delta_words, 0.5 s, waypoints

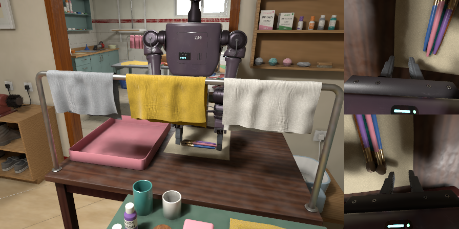R 28 462 918, -3 99 -11, -23 -12 -97, 32. L 194 462 864, -2 100 -9, 23 10 97, 32. Base. Camera 510, 0 35 94, 100 0 0

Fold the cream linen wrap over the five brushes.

R left 10 down 1 near 6 tipaway 1 tipright 1 L left 4 down 1 away 1 tipaway 0
